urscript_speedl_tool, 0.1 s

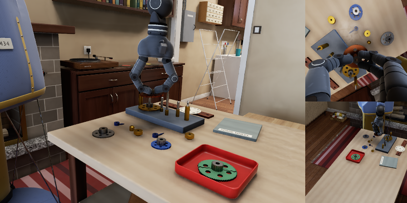R 5 161 719, -5 100 -2, -98 -5 -18, 10, tips 0 -18 158, 15 14 160, -15 15 160. Camera 278, 1 26 97, 100 -4 0

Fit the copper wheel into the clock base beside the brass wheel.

speedl(in_tool([-0.164, -0.156, -0.063, -0.01, 0.06, -1.38]), a=5)
rq_move(255)
set_thumb([0.000, 0.000, 0.000])
set_index([0.000, 0.000, 0.000])
set_middle([0.000, 0.000, 0.000])
